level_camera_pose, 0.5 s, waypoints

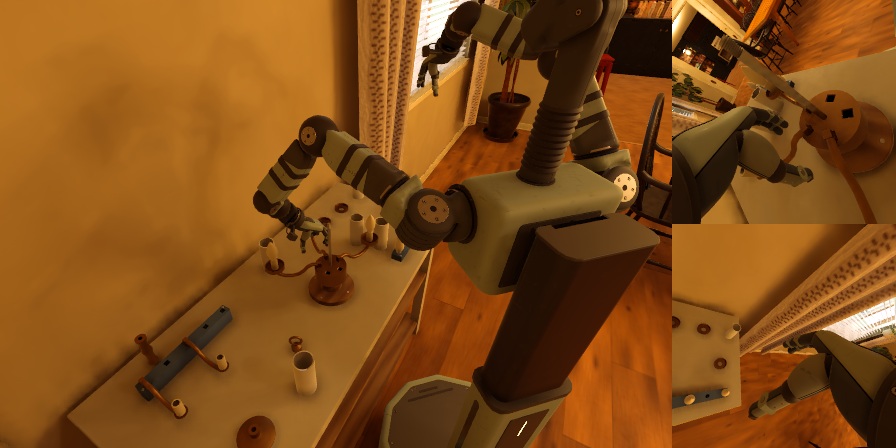R 269 311 1086, 0 100 0, -25 0 97, 81, tips 13 -11 103, 20 89 104, 5 90 105, -9 34 55. L -81 710 837, 0 100 -1, -87 0 -49, 63, tips 12 -2 104, 20 -78 105, 5 -77 105, -8 -34 55. Base. Camera 1642, -1 60 80, 100 2 0
R567578522500600500475500597081t500500500i500500500m500500500r500500500 L480677459500600499413500451063t500500500i500500500m500500500r500500500 B500500500

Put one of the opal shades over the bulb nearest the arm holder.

R567578521500600500475500597081r500500501 L453676469499600500475499403064
